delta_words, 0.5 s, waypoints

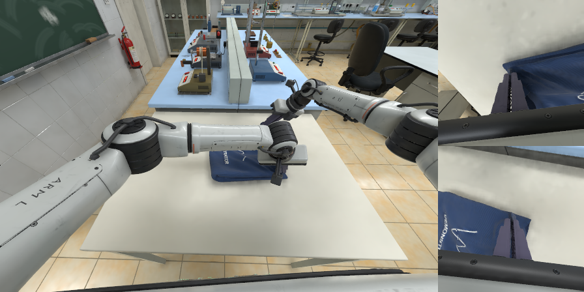R 231 469 563, -36 87 33, 93 31 20, 5. L 238 467 304, 38 89 25, -92 33 23, 3. Base. Head -3 48. Camera 1332, 0 74 67, 100 0 0

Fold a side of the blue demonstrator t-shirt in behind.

R right 7 down 5 close 1 L right 8 down 6 near 1 tipaway 0 close 1 B500500500
